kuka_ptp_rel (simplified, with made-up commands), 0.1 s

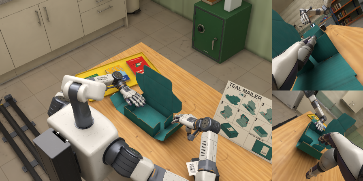R joints 38 48 -31 103 104 -74 -52, 491 -162 153, 3 32 -95, 7 94 32, 96, tips 15 -12 123, 21 106 124, 4 106 125, -13 107 122, -28 101 104. L joints 53 43 -68 51 142 -86 -105, 531 241 9, -14 -53 -84, 6 84 -54, 29, tips 51 -105 74, 27 -145 95, 4 -154 102, -17 -145 97, -40 -121 87. Torso joints 681. Base. Camera -428 -854 1500, 49 54 -68, 70 -71 -6

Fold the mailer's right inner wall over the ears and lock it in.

R: PTP_REL {A1 -0.66, A2 -1.38, A3 0.63, A4 -0.83, A5 1.11, A6 1.05, A7 -1.09}
L: PTP_REL {A1 -0.01, A2 0.03, A3 0.00, A4 0.08, A5 0.00, A6 0.04, A7 0.03}
L: GRIP(30.4)
